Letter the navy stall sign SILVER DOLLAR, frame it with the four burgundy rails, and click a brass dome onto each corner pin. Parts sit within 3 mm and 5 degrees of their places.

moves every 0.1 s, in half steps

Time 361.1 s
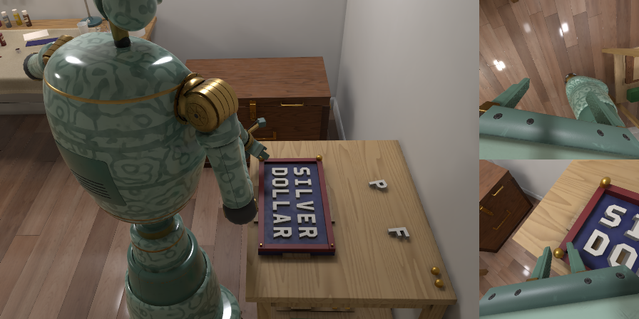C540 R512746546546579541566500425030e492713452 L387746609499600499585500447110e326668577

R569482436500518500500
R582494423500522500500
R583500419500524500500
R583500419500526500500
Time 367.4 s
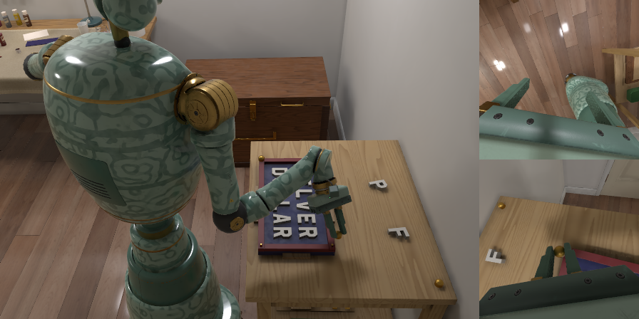C540 R559743450524578443407500462020e484713447 L387746609499600499585500447110e326668577

R475518508
R490516503
R498512500
R500508500
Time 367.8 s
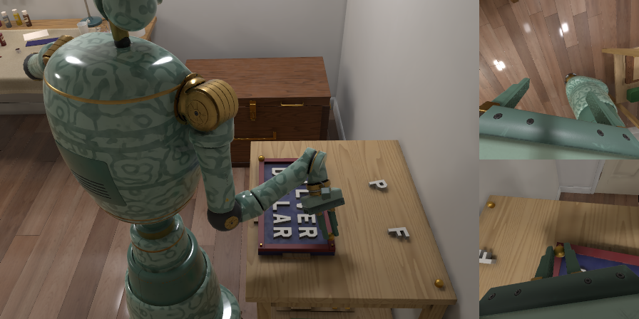C540 R556746451521579442406500466020e481713448 L387746609499600499585500447110e326668577

hold
hold
R500500500
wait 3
R503502490
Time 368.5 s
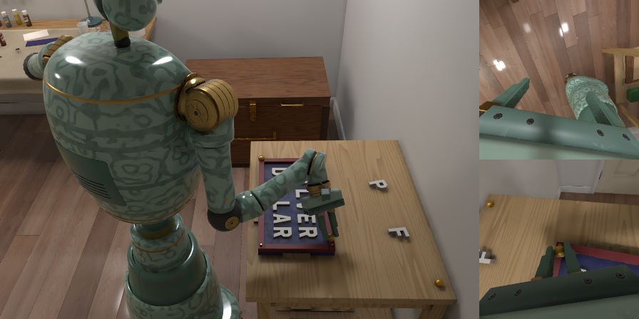C540 R556747451521579442406500466020e481713448 L387746609499600499585500447110e326668577

R506504481
R506504481
R503504488
R501504494
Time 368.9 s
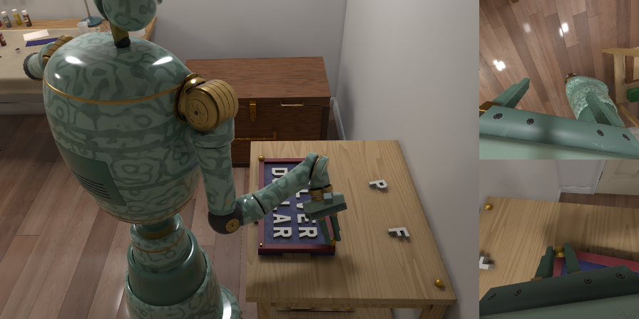C540 R557748448521579442406500466020e482713445 L387746609499600499585500447110e326668577

R500504498
R500506500
R500508500
R500510498
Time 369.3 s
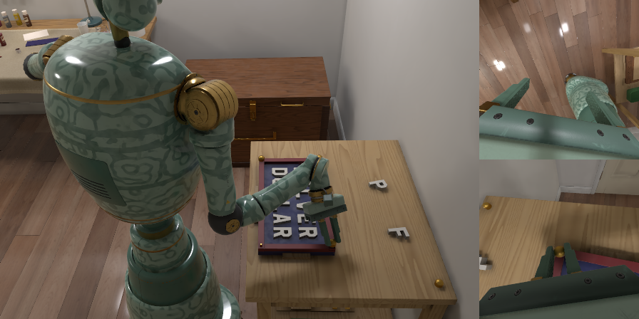C540 R557749448521579442406500466020e482713444 L387746609499600499585500447110e326668577

R500510500
R500506500
hold
hold
R500506498
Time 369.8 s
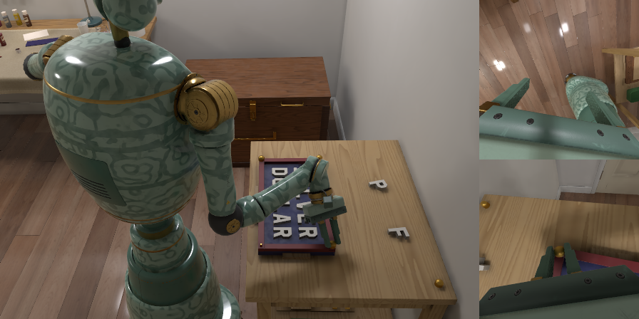C540 R557750448521579442406500466020e482712444 L387746609499600499585500447110e326668577

R500512496
R502518496
R501522494
hold
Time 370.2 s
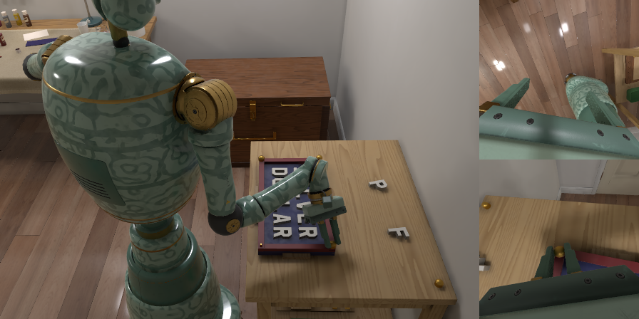C540 R557751447522578441406501466020e483712443 L386747609500600499585500447110e326668577

hold
hold
R500510496
R498502498
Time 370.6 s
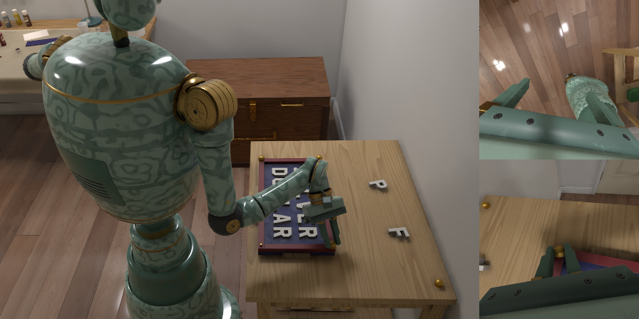C540 R557751447522578442406501466020e483712443 L387747609499600499585500447110e326668577

R498498500
R498496500
hold
hold
R498496500498500500510
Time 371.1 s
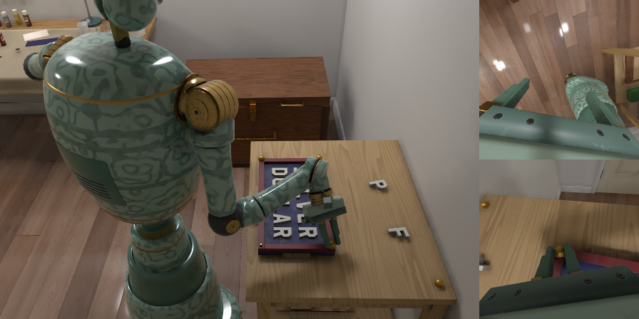C540 R557751447521579442406501466020e482712443 L387746609499600499585500447110e326668577

hold
hold
hold
R508478497500498502500
